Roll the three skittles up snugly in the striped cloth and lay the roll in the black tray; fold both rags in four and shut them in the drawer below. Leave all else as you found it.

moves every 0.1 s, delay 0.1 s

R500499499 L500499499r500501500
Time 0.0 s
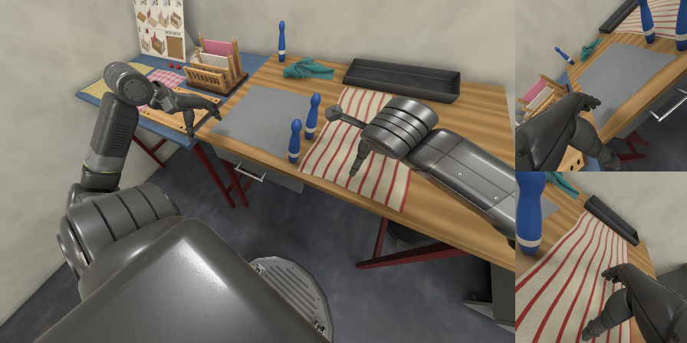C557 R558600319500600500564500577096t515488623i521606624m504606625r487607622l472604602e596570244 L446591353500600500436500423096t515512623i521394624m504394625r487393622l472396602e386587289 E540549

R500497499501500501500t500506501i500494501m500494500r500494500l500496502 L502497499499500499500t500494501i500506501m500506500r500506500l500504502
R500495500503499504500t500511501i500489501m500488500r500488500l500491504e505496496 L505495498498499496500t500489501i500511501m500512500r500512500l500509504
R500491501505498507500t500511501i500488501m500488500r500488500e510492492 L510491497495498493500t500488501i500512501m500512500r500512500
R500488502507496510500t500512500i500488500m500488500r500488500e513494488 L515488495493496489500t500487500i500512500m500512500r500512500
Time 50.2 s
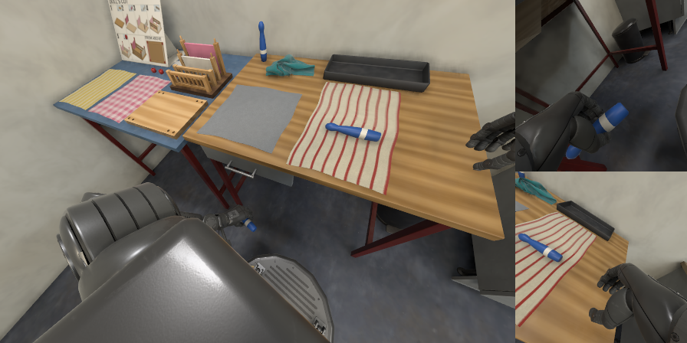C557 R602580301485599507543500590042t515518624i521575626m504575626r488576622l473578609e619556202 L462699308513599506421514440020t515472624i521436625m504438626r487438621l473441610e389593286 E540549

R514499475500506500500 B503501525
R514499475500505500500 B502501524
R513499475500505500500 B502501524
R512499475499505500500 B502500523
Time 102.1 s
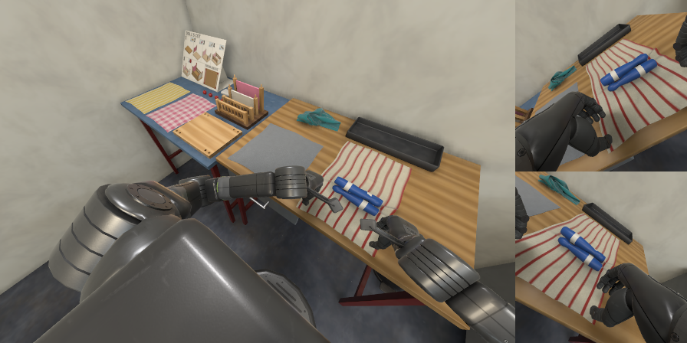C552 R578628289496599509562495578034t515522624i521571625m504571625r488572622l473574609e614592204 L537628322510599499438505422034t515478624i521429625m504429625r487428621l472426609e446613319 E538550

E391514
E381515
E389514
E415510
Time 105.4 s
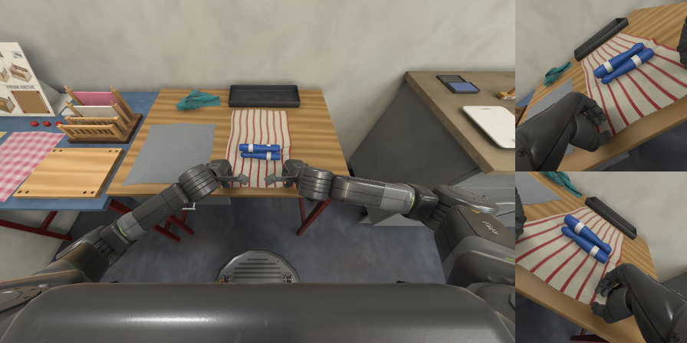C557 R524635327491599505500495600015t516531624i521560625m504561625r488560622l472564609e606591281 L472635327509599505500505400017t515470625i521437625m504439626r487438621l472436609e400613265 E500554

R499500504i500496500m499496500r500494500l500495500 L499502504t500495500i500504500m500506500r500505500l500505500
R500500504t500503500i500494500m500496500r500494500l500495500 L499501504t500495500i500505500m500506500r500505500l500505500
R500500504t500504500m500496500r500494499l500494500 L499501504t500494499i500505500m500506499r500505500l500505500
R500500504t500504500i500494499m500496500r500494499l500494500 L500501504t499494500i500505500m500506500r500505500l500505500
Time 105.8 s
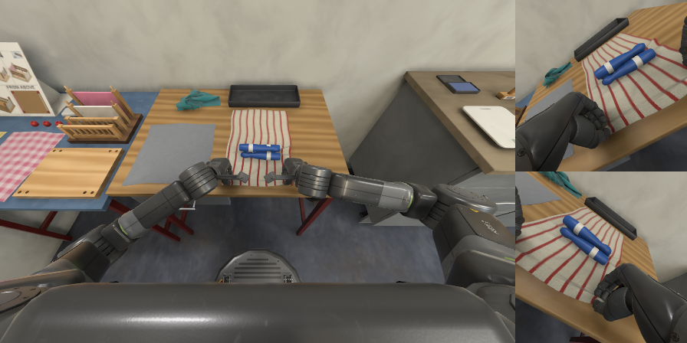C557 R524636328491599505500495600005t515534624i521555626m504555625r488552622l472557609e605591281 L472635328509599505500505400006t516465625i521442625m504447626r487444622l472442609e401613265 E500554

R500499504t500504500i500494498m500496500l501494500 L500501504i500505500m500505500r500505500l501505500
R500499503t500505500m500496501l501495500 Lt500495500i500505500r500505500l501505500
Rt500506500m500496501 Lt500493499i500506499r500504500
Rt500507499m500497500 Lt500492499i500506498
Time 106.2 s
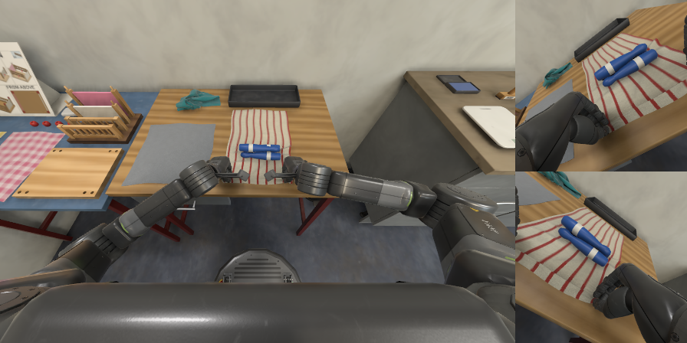C557 R524635329491599505500495600000t515537625i522550625m504550625r488547621l472550610e605590282 L472635329509599505500505400000t515461625i521447626m504453626r487451622l472449609e401612266 E500554

Rt501508498i499498500 Lt500494498i500504498m500501499l500501500
R500501500t501513495i499494498m501497498 Lt501489496i499507497m500503498
Rt502518493i499491497m501495497 Lt501484494i499510497m501504498
Rt502518493 Lt502482493i499511496m501504498
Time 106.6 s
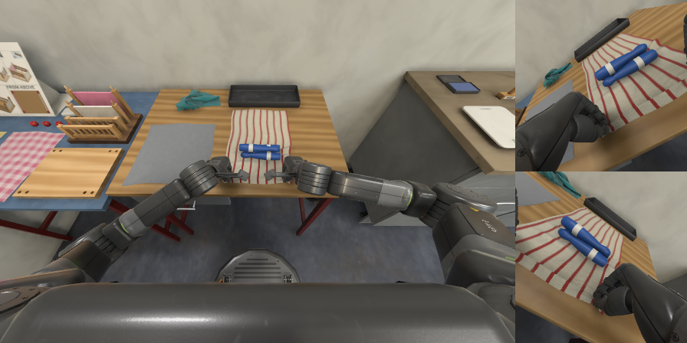C557 R524635330491599505500495600000t515538625i521550625m504548626r488546621l473549609e605590282 L472635330509599505500505400000t515460625i521448626m504453625r487453622l473451609e401613266 E500554

Lt502484494
Ri498492497
L500501500
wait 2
R500499500 L500500500
R500498500 L500498500
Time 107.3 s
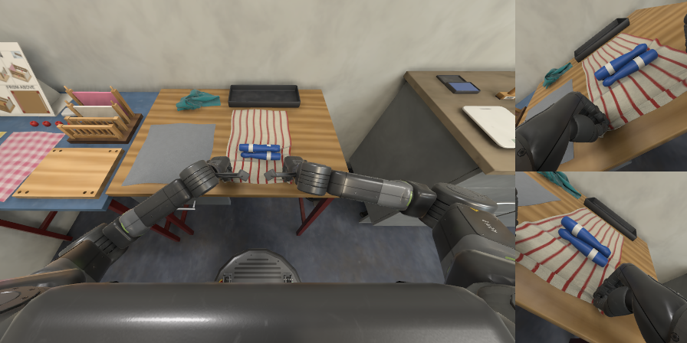C557 R524635330491599505500495600000t515539625i521549625m504548625r488546621l473549609e605590282 L472635330509599505500505400000t515455624i522449626m504454625r487453622l473451609e401613266 E500554

R500495501 L500496501
R500493501 L500494501
R500491501 L500492501m500504498
R500491500 L500491501
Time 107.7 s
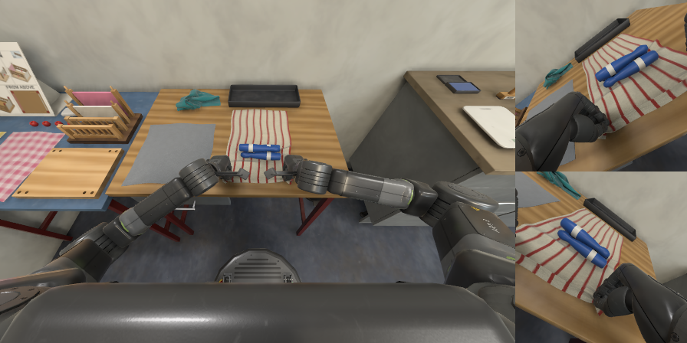C557 R524634330491599505500495600000t515539625i521549625m504548625r488546621l473549609e605590282 L472634330509599505500505400000t515455624i522449626m504454625r487453622l473451609e401612266 E500554

R500492500 L500492501
R500493500 L500493500
R500495500 L500495500
R500496500 L500496500
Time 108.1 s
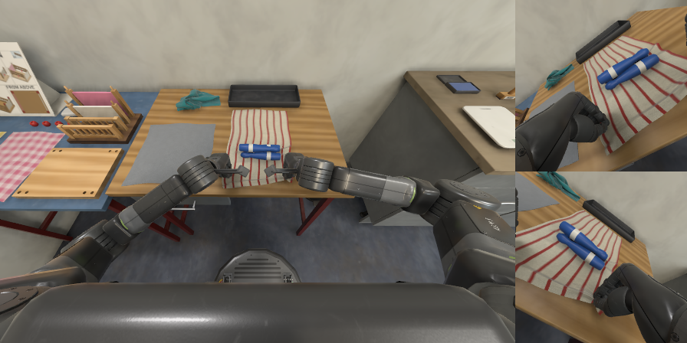C557 R524631330491599505500495600000t515539625i521549625m504548625r488546621l473549609e605589283 L472631330509599505500505400000t515455624i522449626m504454625r487453622l473451609e402612267 E500554

Lt501500500i498502499m500497500r500496500l500496500
hold
Lt501501500m500497500
Lt501499500
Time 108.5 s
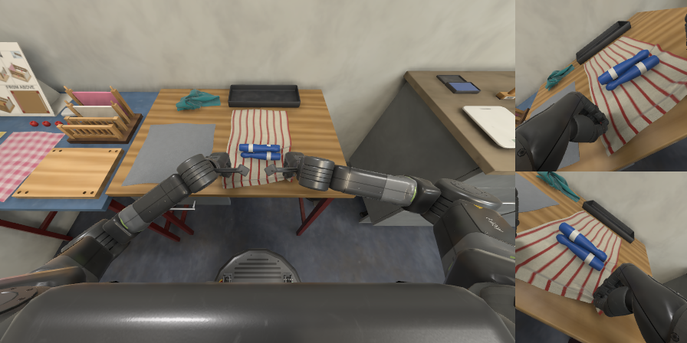C557 R524630330491599505500495600000t515539625i521549625m504548625r488546621l473549609e605588283 L472631330509599505500505400000t515456624i521447626m504451625r487450622l473448609e402612268 E500554

Lt500499499i500504499
hold
Li500504499
hold
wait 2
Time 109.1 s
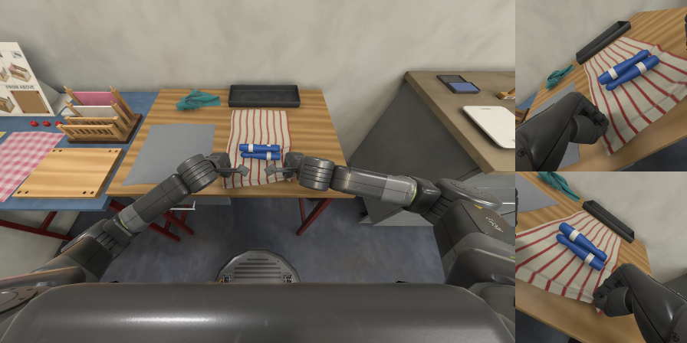C557 R524630330491599505500495600000t515539625i521549625m504548625r488546621l473549609e605588283 L472631330509599505500505400000t515456623i522448626m504451625r487449622l473447609e402612268 E500554

Li500503499
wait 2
Lt500499499i500502499
L500499499t500506500i501494501m499492501r500494501l499494501
L500499498t499519502i500483502m499481502r500487501l498484501
L500499497t500527501i501475501m499477501r500476501l499481500
L500500497500500501500t500522500i499483499m501486499r500481500l501482499
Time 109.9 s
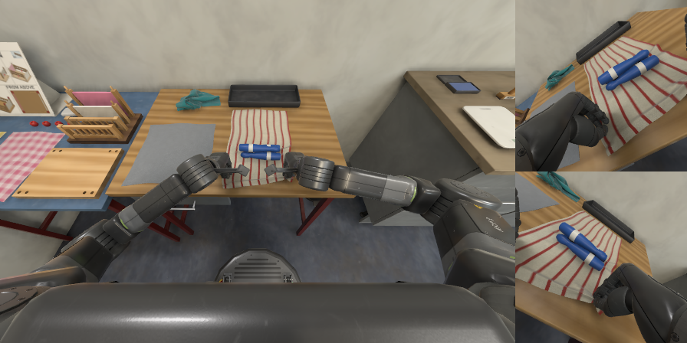C557 R524630330491599505500495600000t515539625i521549625m504548625r488546621l473549609e605588283 L472631330509599505500505400006t514462624i523441627m503443626r487443622l472440610e402612268 E500554

L500500497499500501500i499490498m501489499r500490499
L501500497t500504500r500496499l501494499
L501500497
L500500497i499500499
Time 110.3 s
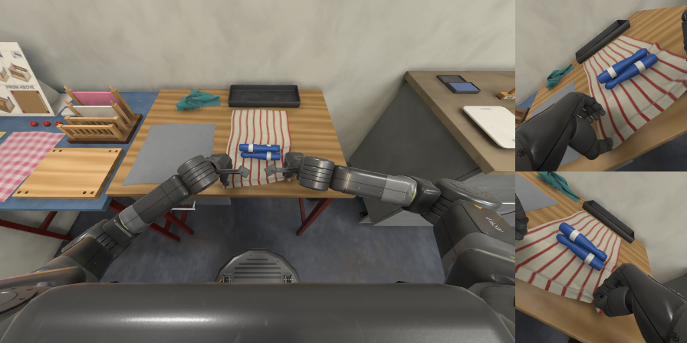C557 R524630330491599505500495600000t515539625i521549625m504548625r488546621l473549609e605588283 L472631329508600504500504400045t514484624i522423626m504425625r487425622l472422609e402612268 E500554

L500500498499500501500t501499500
L500499498
L500499499
L500501499
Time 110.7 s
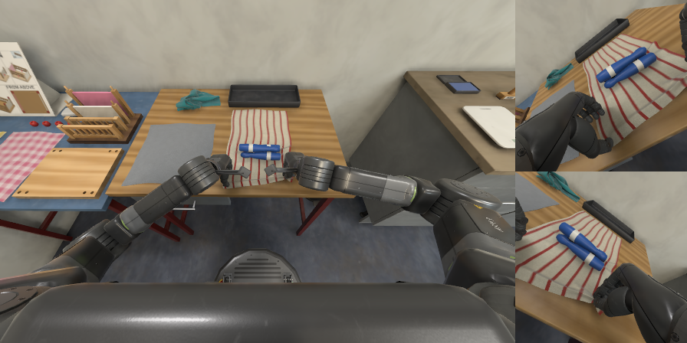C557 R524630330491599505500495600000t515539625i521549625m504548625r488546621l473549609e605588283 L472631328507600503500503400045t515483624i521423625m504423625r487424622l472421609e402612268 E500554

L500503499
L500506499
L500508499
L499508499
